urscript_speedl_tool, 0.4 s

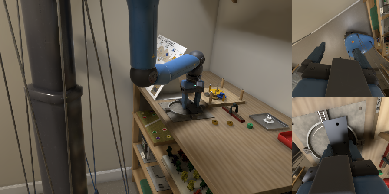R 228 483 1059, 0 100 0, 96 0 28, 53. L -478 393 1319, 0 100 0, 92 0 -40, 94. Base. Camera 1367, 1 39 92, 100 -4 0

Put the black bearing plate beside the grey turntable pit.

speedl(in_tool([0.001, 0.001, 0.007, 0.00, 0.00, 0.01]), a=5) # right
rq_move(84) # right
speedl(in_tool([0.000, 0.000, 0.000, 0.00, 0.00, 0.00]), a=5) # left
rq_move(0) # left
set_base([0.000, 0.000, 0.000])
